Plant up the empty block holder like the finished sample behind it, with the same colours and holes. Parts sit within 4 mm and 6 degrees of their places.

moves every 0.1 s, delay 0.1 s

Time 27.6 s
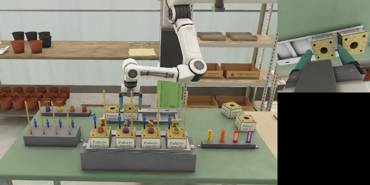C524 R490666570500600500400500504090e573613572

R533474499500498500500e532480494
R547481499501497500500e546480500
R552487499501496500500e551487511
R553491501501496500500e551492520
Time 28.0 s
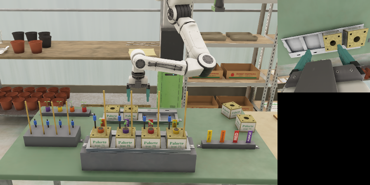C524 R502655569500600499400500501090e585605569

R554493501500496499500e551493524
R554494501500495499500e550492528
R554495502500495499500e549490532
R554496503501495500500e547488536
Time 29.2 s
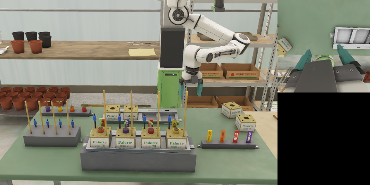C524 R571650572500600499402499481090e640590618

R553503506500495499500e511491549
R553504508500495499500e507491546
R553505508500495500500e505488542
R553506509500496500500
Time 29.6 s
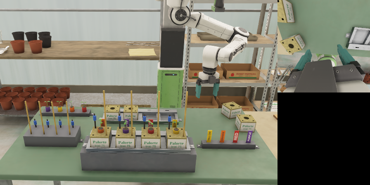C524 R594652574500600500403500474090e645585639

R552507509500496499500
R550509509500496499500
R549512510500496500500
R543516510500496500500
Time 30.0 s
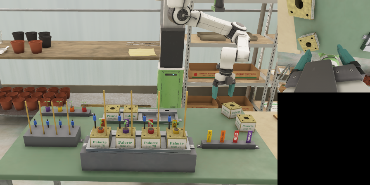C524 R616655578500600500405500469090e646581654

R533519507
R520519504
R509517502
R502512501
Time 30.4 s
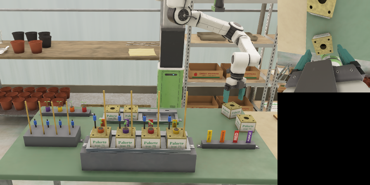C524 R631663581500600500406500465090e644583660

hold
hold
hold
hold
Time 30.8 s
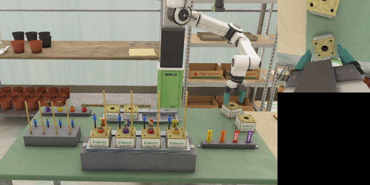C524 R631666581500600500406500465090e644585660

R498505500e501499497
R497510500e500502497
R498515500
R499517501
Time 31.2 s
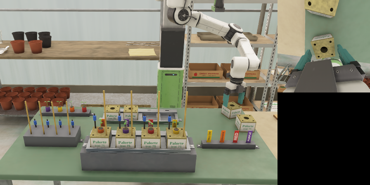C524 R630669581500600500406500465090e644585659

R500515501
R500510500
R500505500
hold
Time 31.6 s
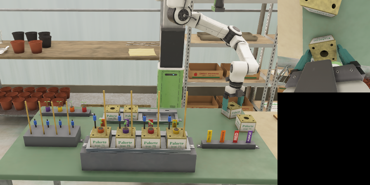C524 R630674581500600500406500465090e643588659

hold
hold
R500500500500500500481
hold
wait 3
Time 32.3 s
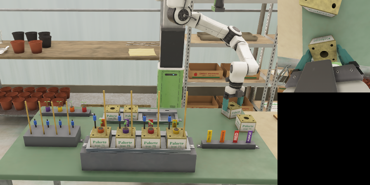C524 R630675581500600500406500465081e642589659

hold
R499493500
R498481500
R489472499
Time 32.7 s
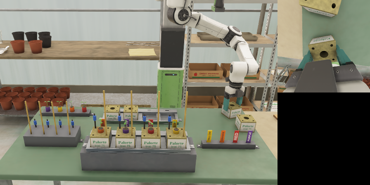C524 R630674581500600500406500465075e643588659

R472469497500502500500
R457472494500504500500
R449479494501505500500e505497479
R446485494501505500500e504502474
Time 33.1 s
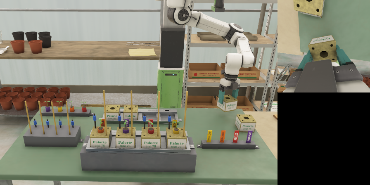C524 R620662580500600499405500468075e644584657

R445489494500506500500e501507469
R445491493500506501500e498511465
R444492493500506501500e495514460
R444494493500506500500e492516455
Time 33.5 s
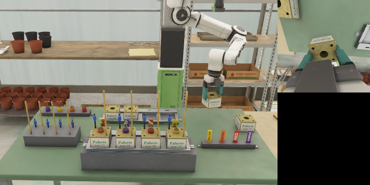C524 R597656578500600500403500476075e645587644

R444495493500506500500e488518451
R444496494500506501500e482519449
R444497494500506501500e478520449
R444499493500506500500e473520447
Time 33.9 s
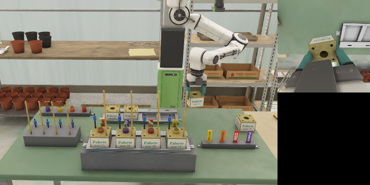C524 R573654575500600500401500484075e640594623

R444500493500505500500e467520447
R444501493500505500500
R444502494500506501500e459515452
R444504494499506501500e459503449
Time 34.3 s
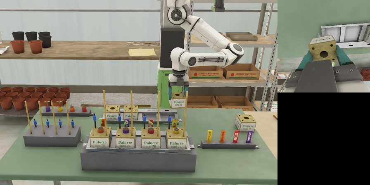C524 R549654572500600500400500492075e626603601

R444506493499506500500e456500451
R448509493499505500500e454506461
R453513495500504501500e457511474
R465516497500503501500
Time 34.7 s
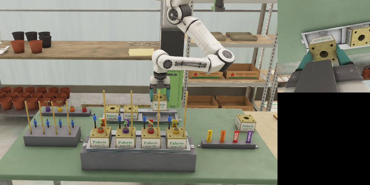C524 R525657570501600500400501501075e607605581

R479518498
R491516499
R497509499
hold
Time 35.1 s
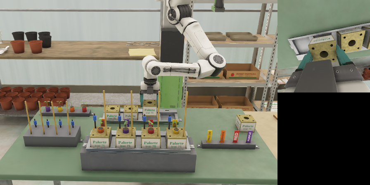C524 R515664569500600500400500503075e597609578

R500500500
hold
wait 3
R501503500
R501507500500499500500
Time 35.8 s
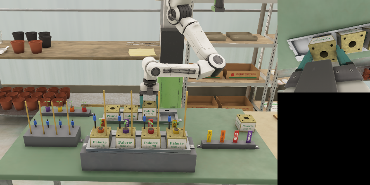C524 R514665569500600500400500504075e597609578

R500510501
R500512502
R500512501
R500511500
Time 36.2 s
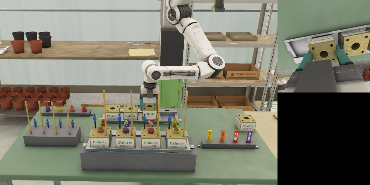C524 R515670569500600500400500503075e597611580

R500508499
R500504500
R500501500
hold
